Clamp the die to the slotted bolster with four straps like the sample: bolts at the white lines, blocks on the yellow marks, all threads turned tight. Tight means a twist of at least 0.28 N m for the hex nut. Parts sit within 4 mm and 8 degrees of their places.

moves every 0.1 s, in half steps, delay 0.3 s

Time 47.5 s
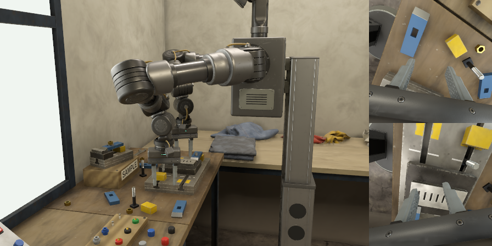C511 R497607597500600501403500477032e490510651 L481612533500600500400500504044e469516480

R401506529498466500500e500488502 L434498498500556502500e496494504
R403508527498466500500 L460498499500534502500e496492508
R411506524500468502500 L484500498500518500500e496494508
R419506522500472502500
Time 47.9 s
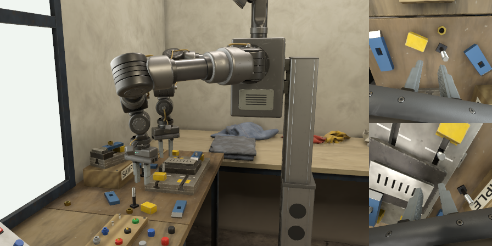C511 R476609603500600500411500454030e490508654 L461611533500600500418500557029e468513480

R440504516500480500500 L500500500
R464502509500486500500
R484502504
hold
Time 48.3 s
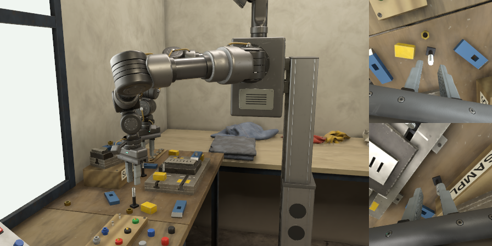C511 R457610608500600500424500436030e490508650 L457611533500600500425500566029e468512481

hold
hold
R504506502500498500500 L500506498498502500500
R506516502500496500500 L500514498
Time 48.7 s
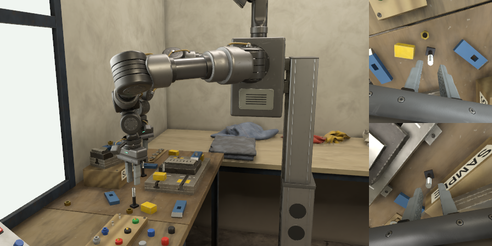C511 R454611609500600500426500432030e490509649 L457611533500600500425500566029e468512481

R504528502500496502500 L500528500500502502500
R502538500e500540500 L500538502
R502544500 L500542500500500500500
R500540500 L498538500
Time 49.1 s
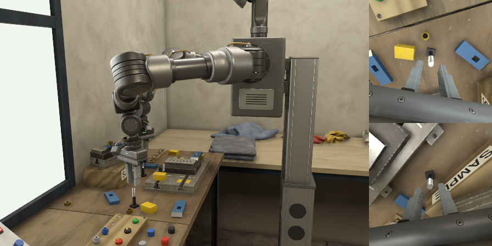C511 R455613609500600500428500431030e490511649 L457613533500600500426500567029e468514482

R500526500 L500528500
R500512500 L502514500
R500504500500500500500
hold
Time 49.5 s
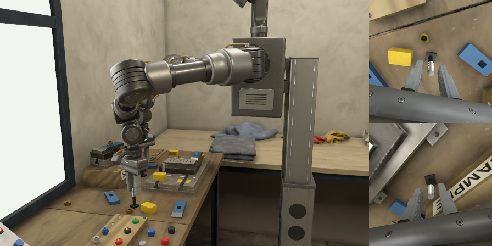C511 R455622609500600500428500431030e490518648 L457622533500600500426500567029e468519483

hold
R502500500500500500470 L498500500500500500471
hold
hold
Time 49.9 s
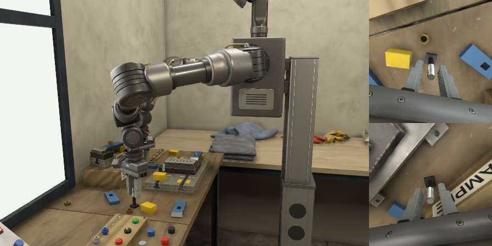C511 R455622609499600500428500431030e490519648 L457623533500600500426500567029e468519484

L502498500
hold
hold
R500498500 L500498500
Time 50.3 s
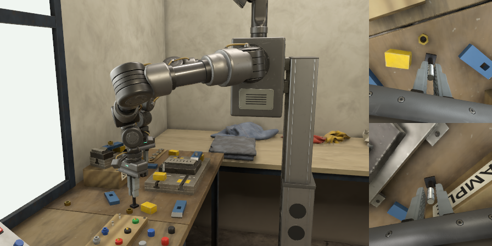C511 R455623609500600500428500431011e490519648 L457623533500600500426500567011e468519484

R500488500 L500488500
R500478500 L500478500
R500472502 L502472500
R500470502 L502472500
